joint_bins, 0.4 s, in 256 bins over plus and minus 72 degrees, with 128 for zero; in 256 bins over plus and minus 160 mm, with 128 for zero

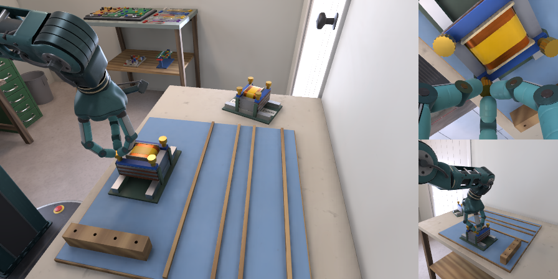R joints -1 33 52 28 -98 65, 536 37 105, 7 -13 -99, 43 -89 15, 9, tips 0 -16 150, 10 6 147, -9 5 147. Torso joints 837. Base. Camera 839 -286 455, -21 74 -64, 97 25 -3

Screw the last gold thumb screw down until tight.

123 138 109 91 111 41 58 128 111 138 151 142 143 107 140 142 128 128 128 128
